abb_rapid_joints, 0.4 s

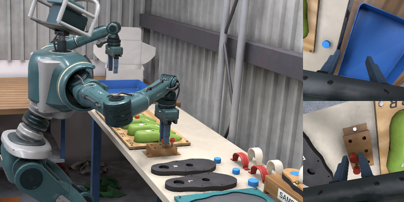R joints 125 92 -116 128 95 -98 42, 310 -379 62, 0 0 -100, 9 100 0, 25. L joints 103 73 -78 103 99 -112 32, 400 390 170, 1 0 -100, 0 100 0, 60. Torso joints 257. Base. Camera -489 -1890 633, 43 87 -24, 90 -43 5
T_ROB_R: MoveAbsJ [124.8,92.4,-115.8,128.1,94.8,-97.9,41.7], vmax, fine, tool0;
T_ROB_R: g_MoveTo 24.5;
T_ROB_L: MoveAbsJ [103.1,73.2,-78.4,103.1,99.4,-112.1,32.2], vmax, fine, tool0;
T_ROB_L: g_MoveTo 60.2;
Set_torso [256.6];
Set_base [0.0,0.0,0.0];

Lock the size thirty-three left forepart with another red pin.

T_ROB_R: g_MoveTo 0.0;
Set_base [0.0,-0.1,0.0];
